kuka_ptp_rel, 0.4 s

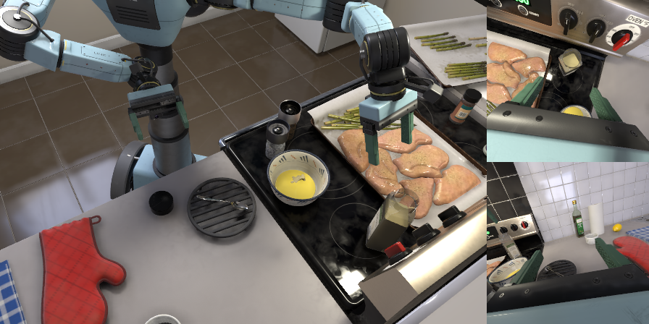R joints 90 -6 -118 109 -14 -82 -64, 414 190 193, 82 58 0, 58 -82 0, 100. L joints 117 83 -98 76 -109 89 -142, 416 695 280, 29 34 -90, 75 -66 -1, 90. Torso joints 361. Camera 989 489 890, -60 -10 -79, -23 97 4

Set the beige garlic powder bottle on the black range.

END
